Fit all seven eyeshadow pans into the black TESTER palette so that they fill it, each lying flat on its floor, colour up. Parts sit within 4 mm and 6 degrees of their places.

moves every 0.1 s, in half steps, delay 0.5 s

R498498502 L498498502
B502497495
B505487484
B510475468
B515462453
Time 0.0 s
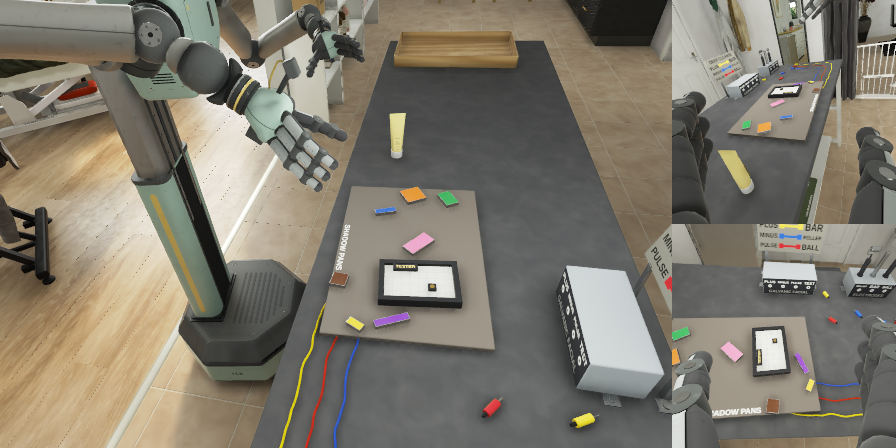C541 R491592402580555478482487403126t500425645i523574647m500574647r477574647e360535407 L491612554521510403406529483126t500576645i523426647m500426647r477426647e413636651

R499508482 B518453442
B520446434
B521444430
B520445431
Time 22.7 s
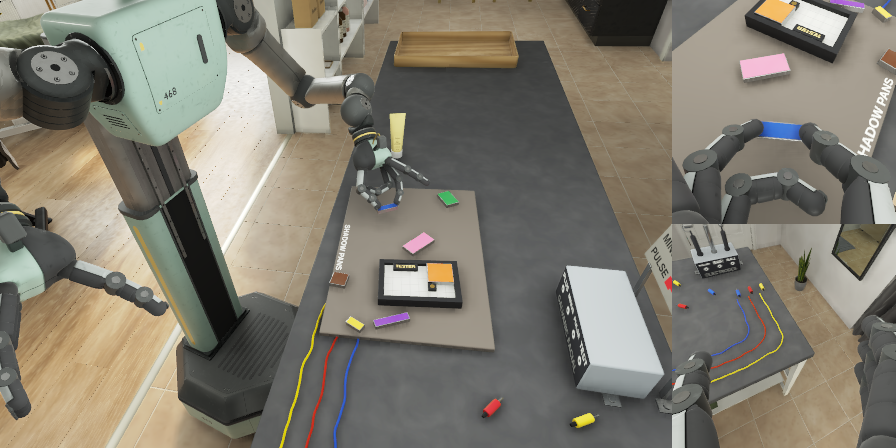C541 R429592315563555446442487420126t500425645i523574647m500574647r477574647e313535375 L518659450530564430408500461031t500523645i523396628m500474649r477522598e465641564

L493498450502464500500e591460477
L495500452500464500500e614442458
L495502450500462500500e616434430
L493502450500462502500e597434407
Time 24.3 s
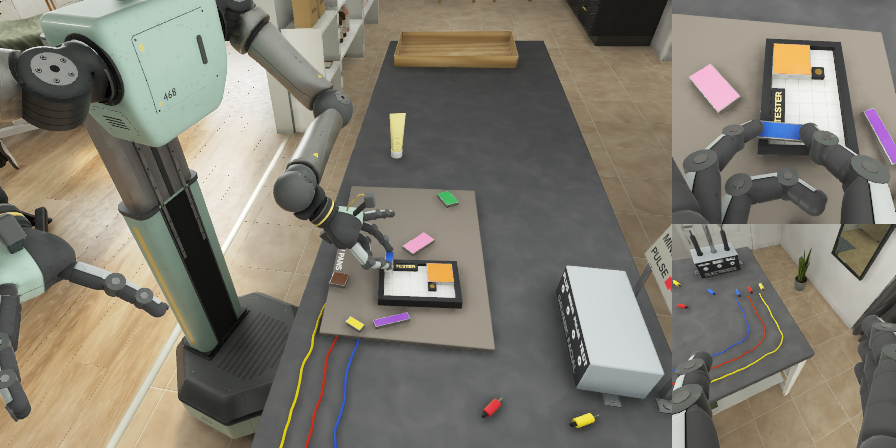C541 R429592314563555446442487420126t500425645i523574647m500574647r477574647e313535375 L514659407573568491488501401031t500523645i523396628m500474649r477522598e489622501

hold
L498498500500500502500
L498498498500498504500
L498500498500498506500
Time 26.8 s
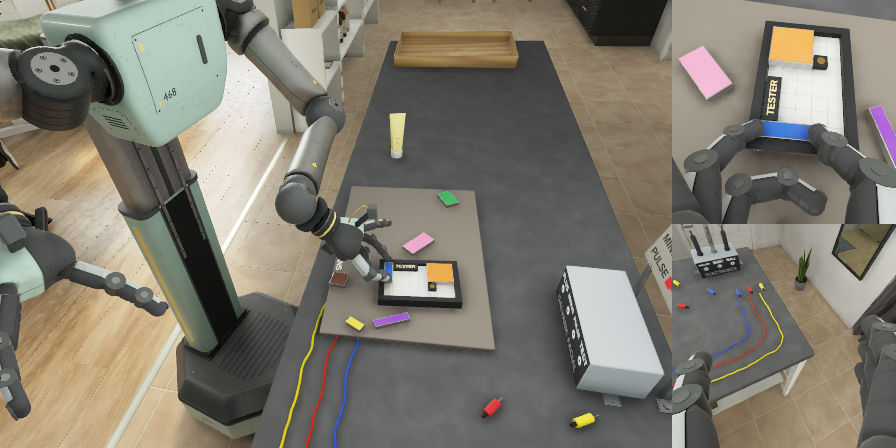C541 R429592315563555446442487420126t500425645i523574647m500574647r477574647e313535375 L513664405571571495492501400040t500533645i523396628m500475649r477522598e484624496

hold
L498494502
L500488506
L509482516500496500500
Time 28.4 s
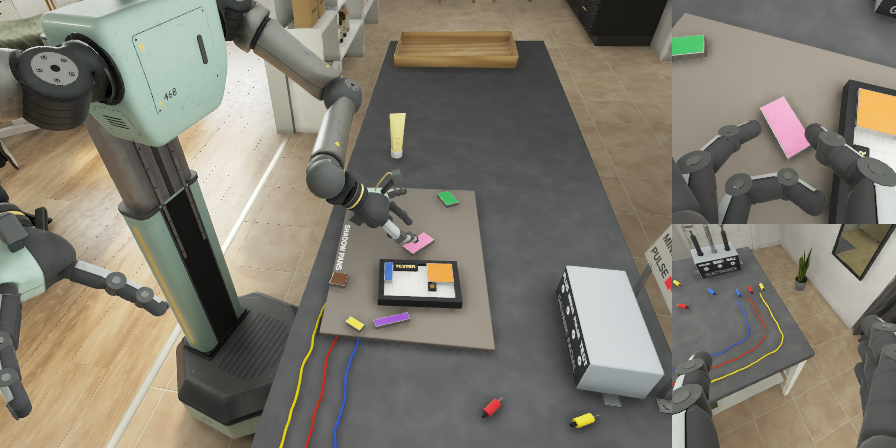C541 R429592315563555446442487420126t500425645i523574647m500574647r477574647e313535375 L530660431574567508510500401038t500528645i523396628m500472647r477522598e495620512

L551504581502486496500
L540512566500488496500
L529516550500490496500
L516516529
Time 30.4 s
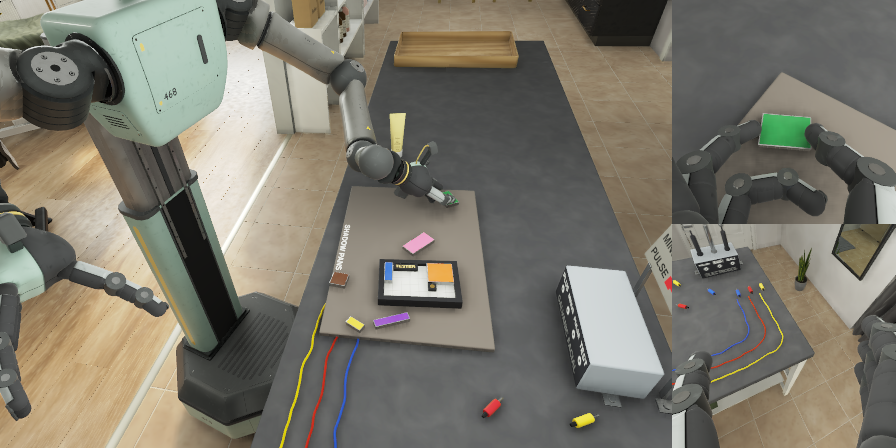C541 R429592314563555446442487420126t500425645i523574647m500574647r477574647e313535375 L556667467574561527534501406038t500528645i523396628m500472647r477522598e499618537

hold
Lt500497500m500505500
Lt500490499
Lt500486499
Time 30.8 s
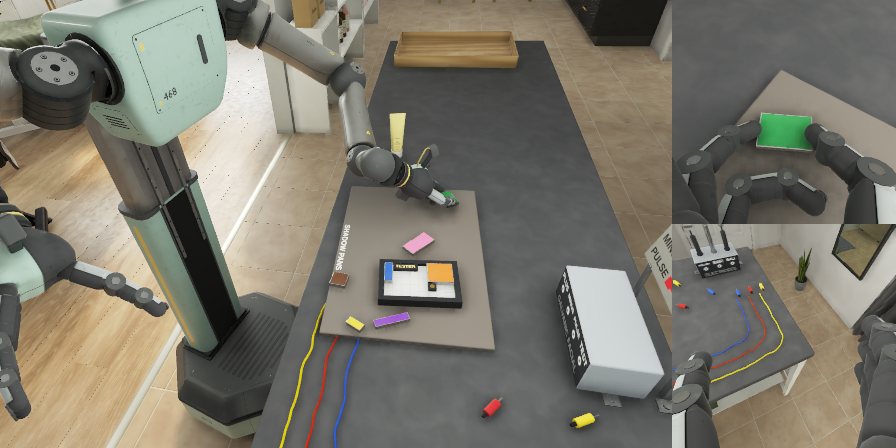C541 R429592314563555446442487420126t500425645i523574647m500574647r477574647e313535375 L557668468575561527534500406038t500528645i523396628m500472647r477522598e499619535

Lt500484498m500503500
Lt500485498m500506499
Lt500487497m500512498
Lt500492497m500517496
Lt500496496
Lt500499495
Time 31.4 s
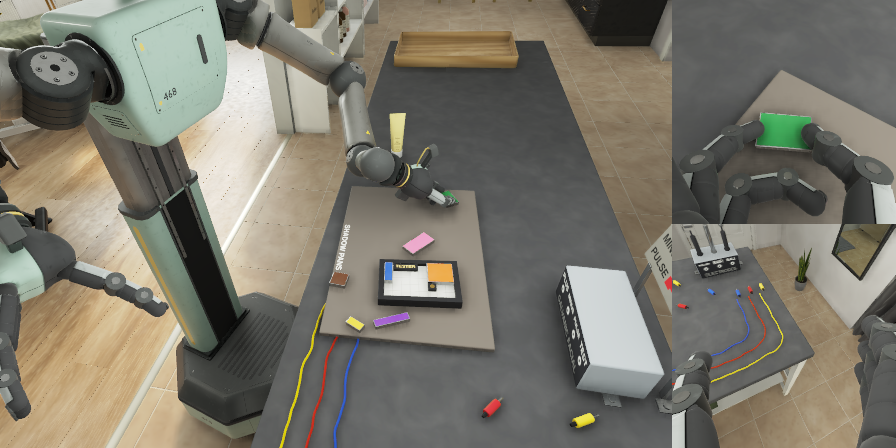C541 R429592314563555446442487420126t500425645i523574647m500574647r477574647e313535375 L557668467575561527534500406032t500524645i523396628m500474647r477522598e499619536

Lt500502495
hold
hold
L500492500
L498484500
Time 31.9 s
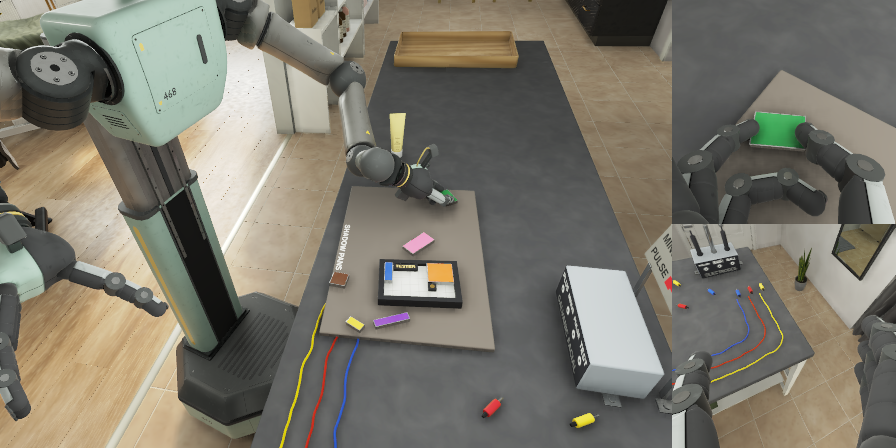C541 R429592314563555446442487420126t500425645i523574647m500574647r477574647e313535375 L557668468575561527534500406031t500520645i523396628m500470648r477522598e499619536

L498470498500504500500
L494460492500510500500t500494498m500511497
L487460483498520500500m500512496
L482472473498528500500m500513496
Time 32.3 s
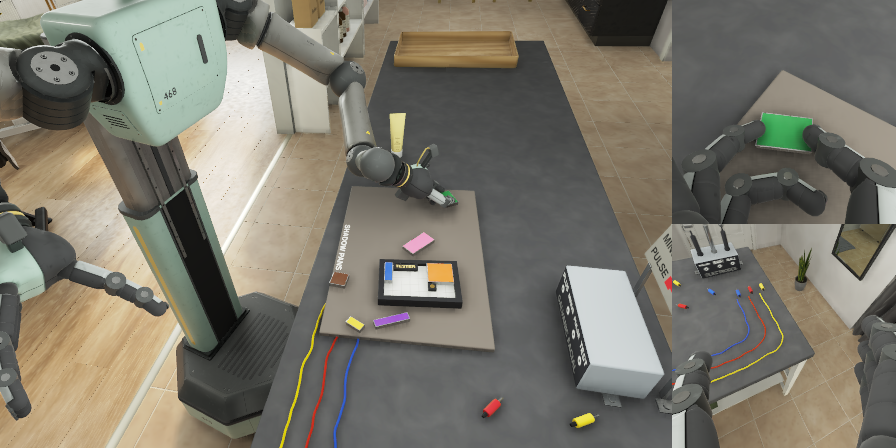C541 R429592315563555446442487420126t500425645i523574647m500574647r477574647e313535375 L557668468575561527534501406032t500526642i523396628m500476647r477522598e499619536

L480486465500534500500
L480494463500536500500
L478498461500538502500
L478498461498540502500
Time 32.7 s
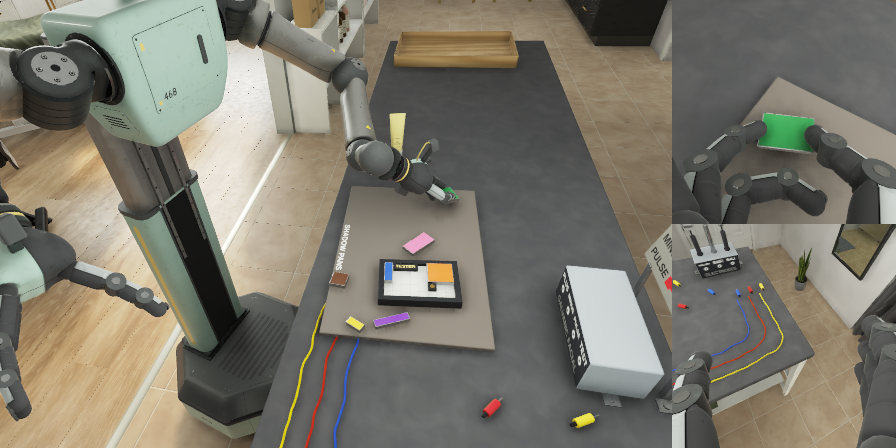C541 R429592314563555446442487420126t500425645i523574647m500574647r477574647e313535375 L556663466575561525530501405032t500527642i523396628m500477647r477522598e500616537

L476500461498540500500
L476500461500540500500
L478498461500538500500
L480498463498538500500
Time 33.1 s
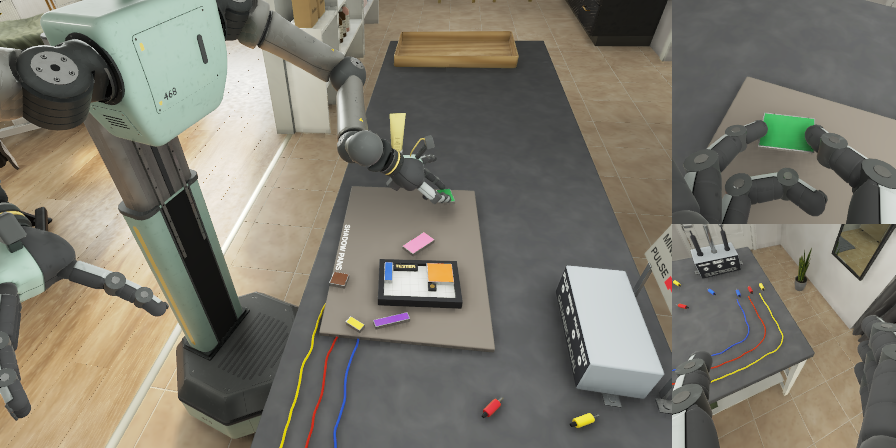C541 R429592314563555446442487420126t500425645i523574647m500574647r477574647e313535375 L552659459579561506507501400032t500528642i523396628m500478647r477522598e498618541

L480498463498538500500
L480498463500538500500
L482496463500538500500
L480498461498540500500e436536457
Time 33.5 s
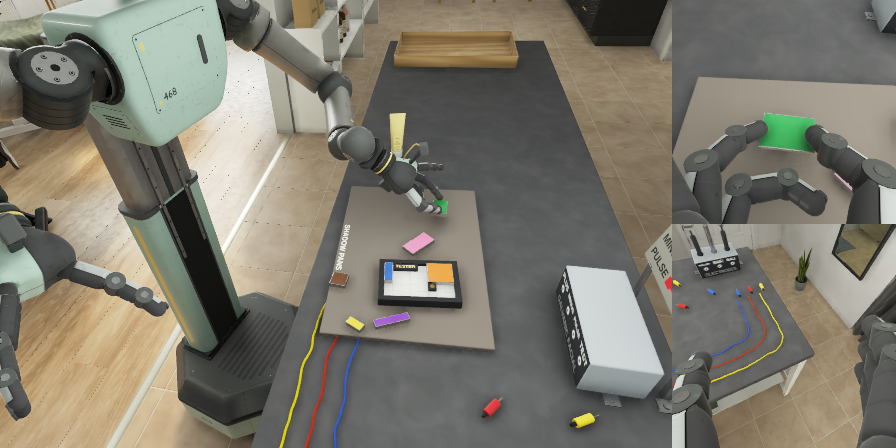C541 R429592315563555446442487420126t500425645i523574647m500574647r477574647e313535375 L547659448576563480474501403032t500528642i523396628m500478647r477522598e483634545

L482500463498540500500
L480500463500540502500
L480498461500538502500
L480498459500538500500
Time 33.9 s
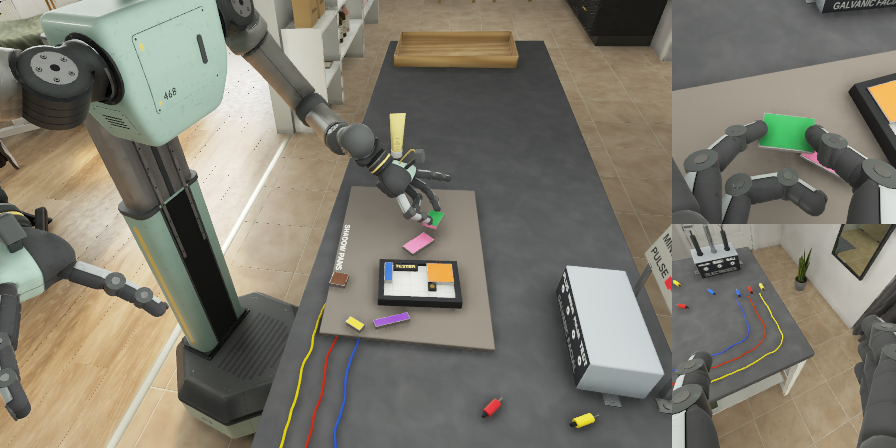C541 R429592314563555446442487420126t500425645i523574647m500574647r477574647e313535375 L543659440568563463451501413032t500528642i523396628m500478647r477522598e470644543

L480498459502540500500e519490451
L480498461502540502500e532484456
L480498463500540502500
L480498461500540502500
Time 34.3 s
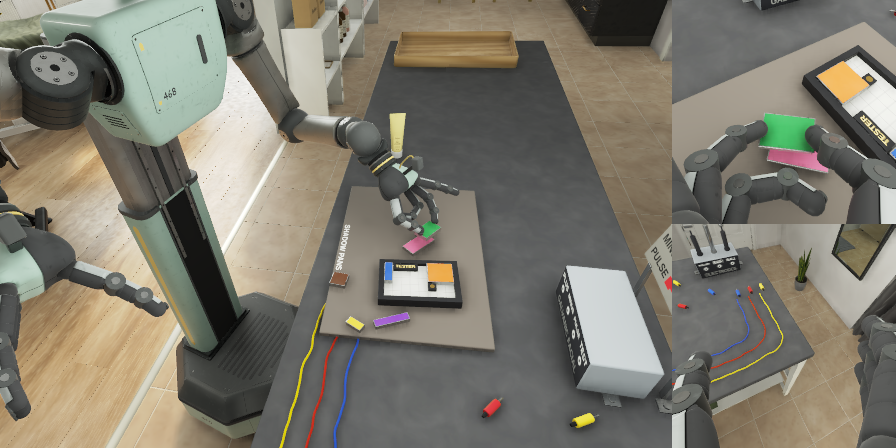C541 R429592314563555446442487420126t500425645i523574647m500574647r477574647e313535375 L538659431554563444428501431032t500528642i523396628m500478647r477522598e458650533

L482498461500538500500
L482498459500538500500
L482498459502540502500
L482498461502538502500
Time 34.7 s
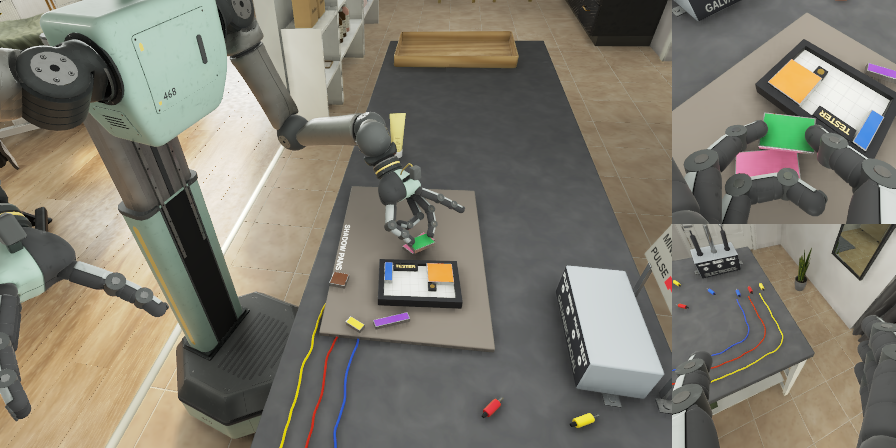C541 R429592314563555446442487420126t500425645i523574647m500574647r477574647e313535375 L533659420533564431410501457032t500528642i523396628m500478647r477522598e462648520

L484500469500532500500
L489504479500524500500
L493502488500514500500
L496502496500506500500
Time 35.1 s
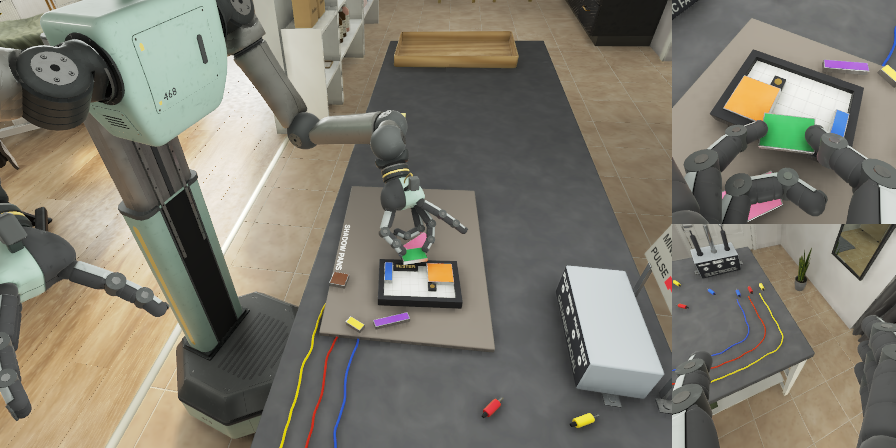C541 R429592314563555446442487420126t500425645i523574647m500574647r477574647e313535375 L529659412515564425402501481032t500528642i523396628m500478647r477522598e469643515

hold
hold
hold
hold
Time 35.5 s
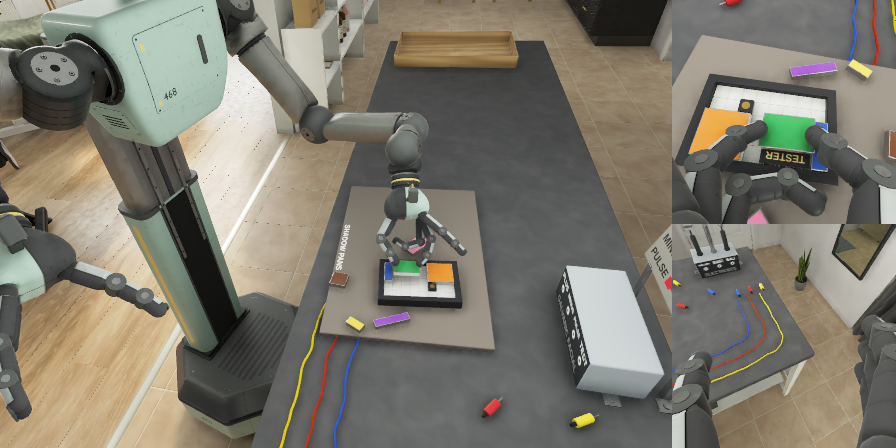C541 R429592314563555446442487420126t500425645i523574647m500574647r477574647e313535375 L526660404496565424400500505032t500528642i523396628m500478647r477522598e478636509

L500498502498498498500
L500498502498496498500
L498500502498494496500
L498504502
L498508504498498498500
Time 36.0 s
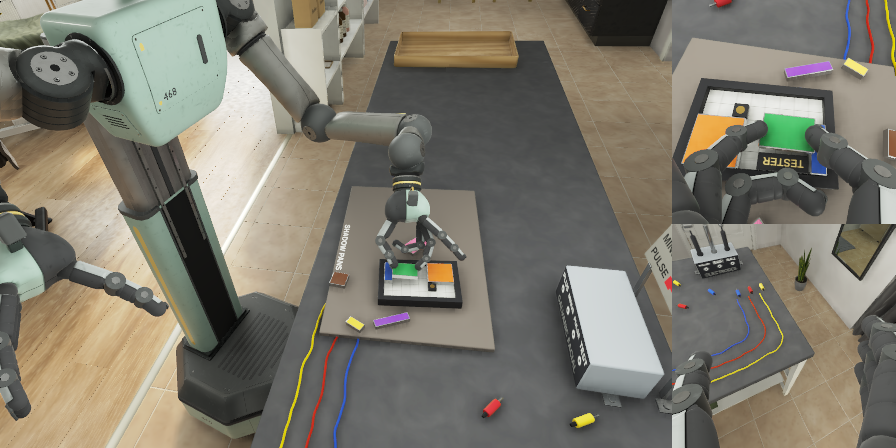C541 R429592314563555446442487420126t500425645i523574647m500574647r477574647e313534375 L525660403494565424400500508032t500528642i523396628m500478647r477522598e479635508

L500508504
L500510504
L500508502
L498504502
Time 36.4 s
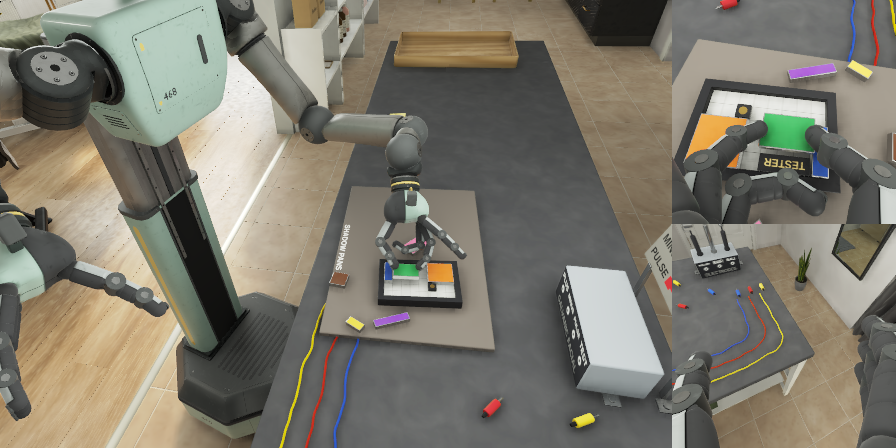C541 R429592314563555446442487420126t500425645i523574647m500574647r477574647e313534375 L525661403498564423400502505032t500528642i523396628m500478647r477522598e477636509

L498500504
L496500504
L498498506
L498498504
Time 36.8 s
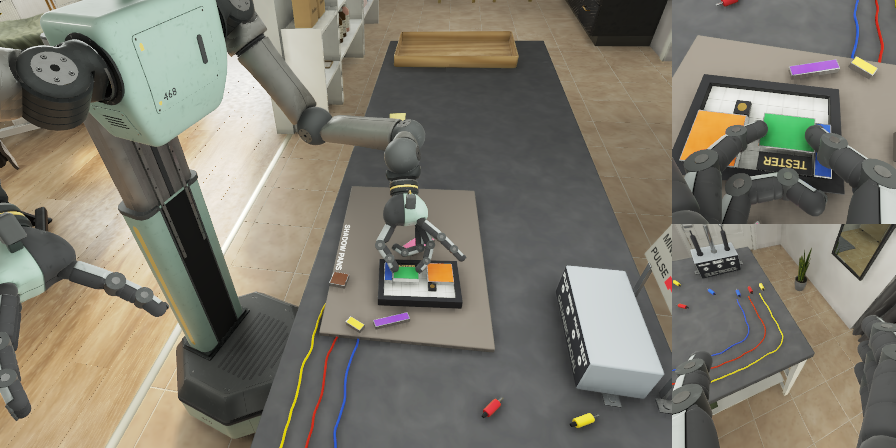C541 R429592314563555446442487420126t500425645i523574647m500574647r477574647e313534375 L526663403498564423400503504032t500528642i523396628m500478647r477522598e476637510

hold
hold
Lt500506500m500488500
Lt500509500
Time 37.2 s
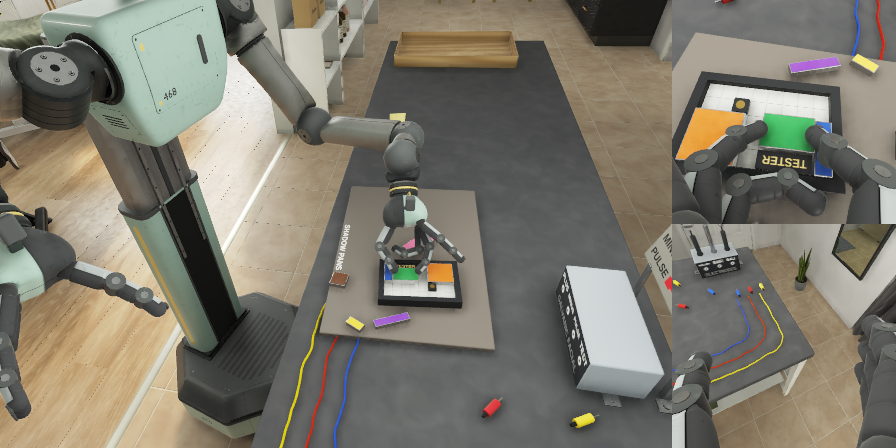C541 R429592314563555446442487420126t500425645i523574647m500574647r477574647e313534375 L525664403498564423400503504032t500528642i523396628m500478647r477522598e475638510

Lt500511500m500488500
Lt500506502m500488500
Lt500502502m500495500
Lm500498500
hold
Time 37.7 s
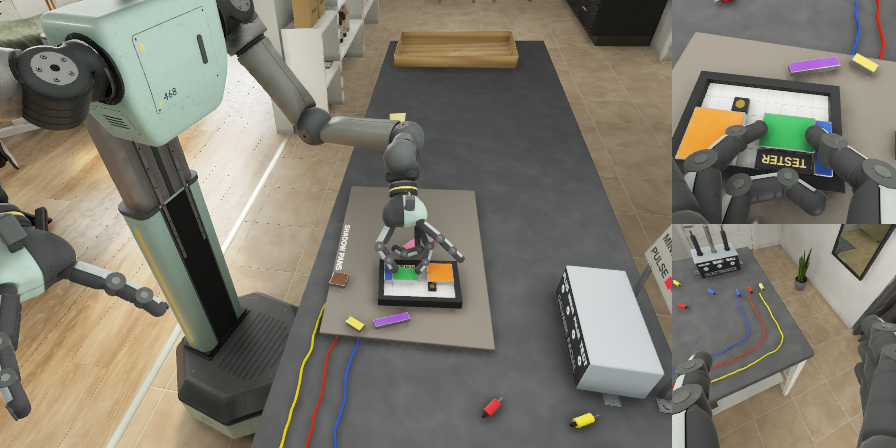C541 R429592314563555446442487420126t500425645i523574647m500574647r477574647e313534375 L525664404498564423400503504033t500528642i523396628m500478647r477522598e475638510

Lt500499501
hold
hold
L498492504
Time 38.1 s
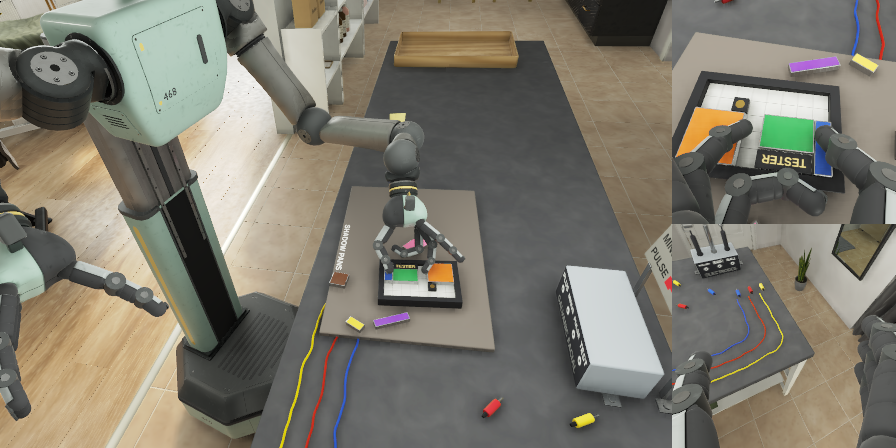C541 R429592314563555446442487420126t500425645i523574647m500574647r477574647e313534375 L525664404498564423400503504056t500537644i523396628m500463647r477522598e475638510

L498486506500498500500
L503484512500492500500
L503486522500486500500
L506490536498476500500
L507496548498468500500
L507498556498464500500
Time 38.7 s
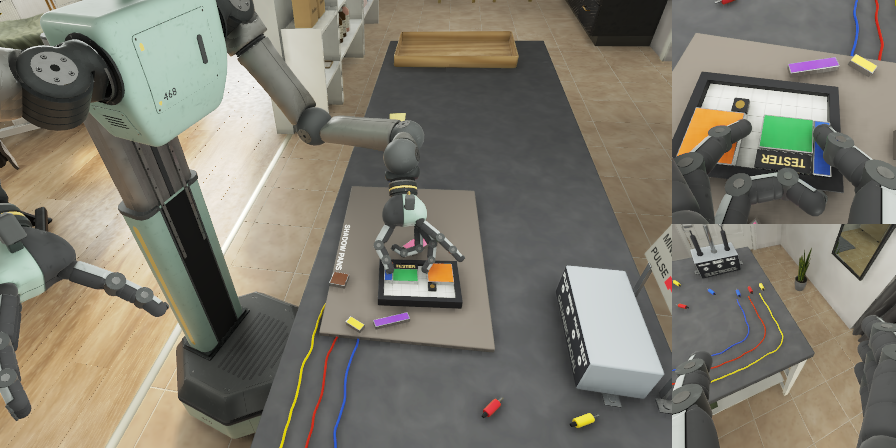C541 R429592314563555446442487420126t500425645i523574647m500574647r477574647e313535375 L525663404499564423400503504054t500536645i523396628m500463647r477522598e475638510

L509496556496464500500
L509498556496462500500
L511500553498462500500
L511502553498462500500
